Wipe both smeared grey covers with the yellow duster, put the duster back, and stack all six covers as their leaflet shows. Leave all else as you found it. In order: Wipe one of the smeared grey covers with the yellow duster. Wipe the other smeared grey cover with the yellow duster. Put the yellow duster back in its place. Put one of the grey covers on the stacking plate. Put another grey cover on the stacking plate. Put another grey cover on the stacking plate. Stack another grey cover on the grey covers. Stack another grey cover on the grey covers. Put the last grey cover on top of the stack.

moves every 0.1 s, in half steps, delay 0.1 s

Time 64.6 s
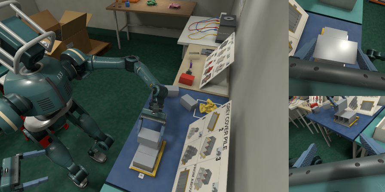C544 R400657320583534544548498412110e291673315 L498672356474568431406501535095e476639459

L503528497
L504532499
L505528502
L507520502
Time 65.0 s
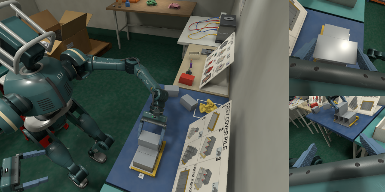C544 R400657320583534544548498412110e291673315 L498678355474568432407500536095e476641458

L504510500
hold
hold
L501504502500500500515
hold
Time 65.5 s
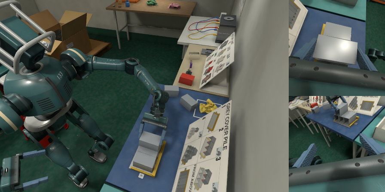C544 R400657320583534544548498412110e291673315 L499679355474568431406500535095e476642458

hold
hold
L501494504
L504486511
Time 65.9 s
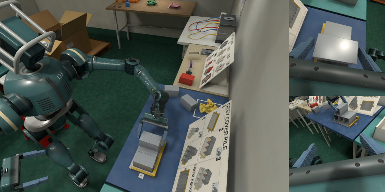C544 R400657320583534544548498412110e291673315 L499680356474568431406500535110e476643458

L511472528
L516458547500498500500
L522460567500486500460
L524478583500468500460
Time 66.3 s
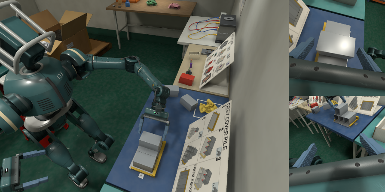C544 R400657320583534544548498412110e291673315 L501674361475568431406500535110e476641463

L525500596500452500460
L523512603500442500460e460482627
L520516606500438500460
L521516608498438501460
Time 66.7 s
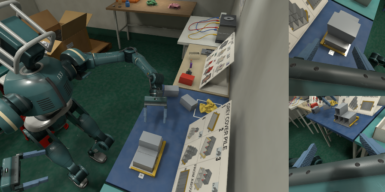C544 R400657320583534545548498412110e291673315 L506673381498568427400500503080e471637486

L521518610498438501460
L521516610498438501460
L520514610500438500500
L518518613500436500500
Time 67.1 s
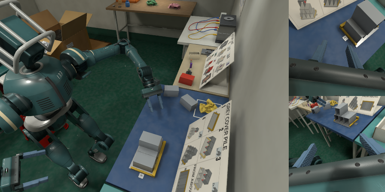C544 R400657320583534544548498412110e290673315 L510676404530567432409500459044e458635507

L519518615500436500500
L520518617500436500500
L520516617500436500500
L518516618500436500500
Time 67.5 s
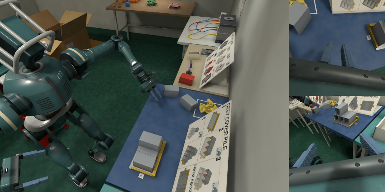C544 R400657320583534544548498412110e290673315 L514680428557567453436500423022e446634519

L514516613499440498500e465500525
L512514607499442498500e471502518
L509512589500452500500e481502512
L506508560500468500500e491498506
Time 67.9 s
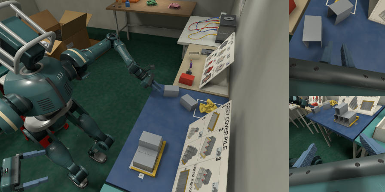C544 R400658320583534544548498412110e291674315 L517684452572567482476500403022e438633524

L504506533500482500500e498500501
Le502500499
L501500502
hold
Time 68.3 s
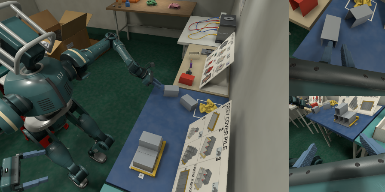C544 R400657320583534544548498412110e291674315 L518685460574567493492499400022e436633525

hold
L501514497
L505530496
L513548495503500501500
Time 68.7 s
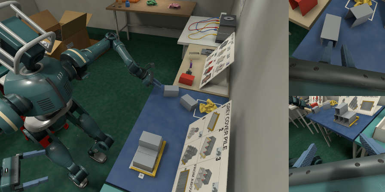C544 R400657320583534544548498412110e291674315 L518687460574567493491500400022e437633525

L522558496503498501500
L532556494
L536546494
L533534496
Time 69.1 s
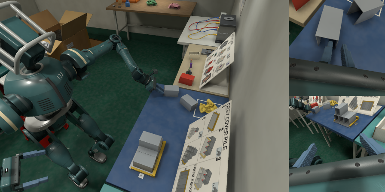C544 R400657320583534544548498412110e291674315 L523698459574567495492501400022e443635521

L527524498500500500478
L517514500
hold
hold
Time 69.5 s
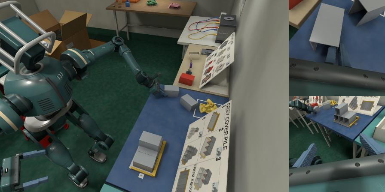C544 R400657320583534544548498412110e291674315 L528702459574567495492501400004e447637518

L500500500
hold
hold
L500486500
L499472496
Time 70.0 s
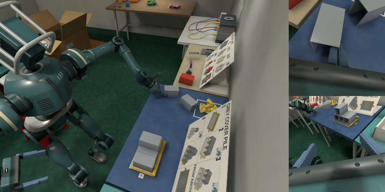C544 R400657320583534544548498412110e291674315 L528702459574567495492501400002e447637518

L493462481499502498500
L485464461e509494496
L474468433500504500500e527496481
L467472410500506500500e539498468
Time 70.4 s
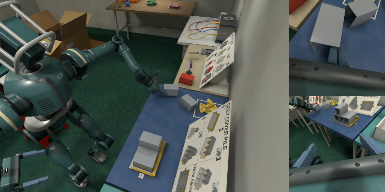C544 R400657320583534544548498412110e291674315 L526695453574567494491500400002e447636518

L460476398500508500500
L458476394500508500500
L458472394500508500500
L459466396500508500500
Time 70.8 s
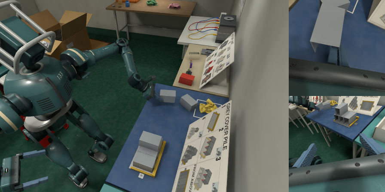C544 R400657320583534544548498412110e291673315 L518690432573567490486501401002e456637509

L459462396498508501500
L460460398498506501500e548494425
L461458399500506500500e546488415
L461456399499508498500e540488411
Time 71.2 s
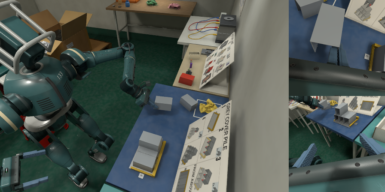C544 R400657320583534544548498412110e291673315 L509682410573567486481500402002e467637495

L461456399499508498500e535484409
L461456399500508500500
L460460398500508500500
L457470396498508501500
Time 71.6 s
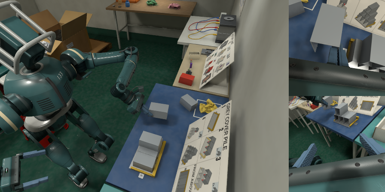C544 R400657320583534544548498412110e291673315 L501672389572567482475501403002e474634475

L457478395498508501500
L458484392498508501500e500492390
Re499496503 L459492394499508498500e493490393
L456498393499508498500
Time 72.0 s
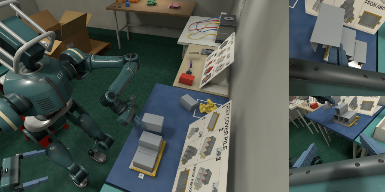C544 R400657320583534544548498412110e291673315 L492668366571567478470500405002e476632453

L458502398500508500500
L462502408498506501500
L472502434498506501500
L483502457
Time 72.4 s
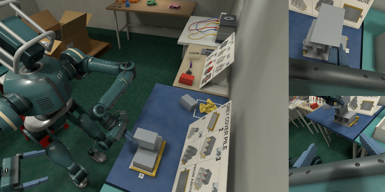C544 R400657320583534544548498412110e290673315 L484668346570567474466500406002e472632432

L493500481
hold
hold
hold
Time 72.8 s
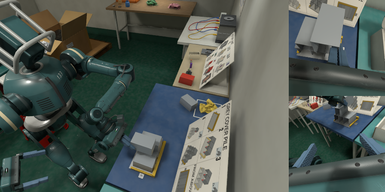C544 R400657320583534544548498412110e290673315 L483668342569567473464499407002e471632427

L502500499
hold
L500506500
L500516500
L503536501502500499500
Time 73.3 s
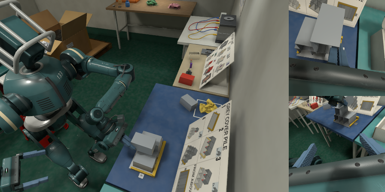C544 R400657320583534544548498412110e290673315 L483669342569567473464499407002e471632427

L506556500
L506564500
L506558500499500498500
L507544502
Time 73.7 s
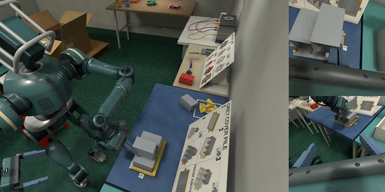C544 R400657320583534544548498412110e290673315 L484679342569567474465500407002e470638427

L508532503
L508520503
hold
hold
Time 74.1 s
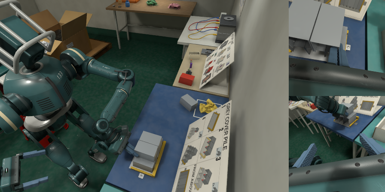C544 R400657320583534544548498412110e290673315 L485686343570566474464500407002e470641428

hold
L500500500500500500500
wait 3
L500500500500500500515
hold
hold
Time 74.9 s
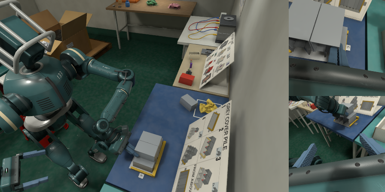C544 R400657320583534544548498412110e290673315 L485686343570566474464500407003e470641428

hold
L496498501
L489492504501500502500
L476480509
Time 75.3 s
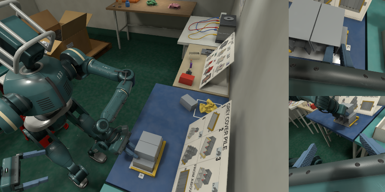C544 R400657320583534544548498412110e290673315 L485686343570566473464500407017e470641428

L461464515
L454456520500500500505
L461460526
L478474537500502500500
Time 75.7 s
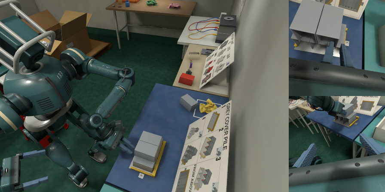C544 R400657320583534544548498412110e290673315 L478679346570567474464500407020e471639428

L499490558499508498500
L518502579499512498500
L531508591500514500500
L543508595500516500500e514496630
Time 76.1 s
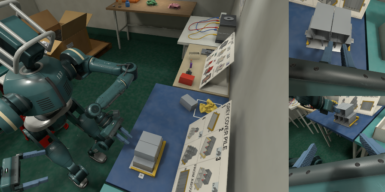C544 R400657320583534545548498412110e290673315 L476676357569566470460500409022e474637440

Re500500500 L553508593501516497500e504490636
L558508589501514497500e494492638
L562510587499514498500e479494633
L564506587499516498500e466496632
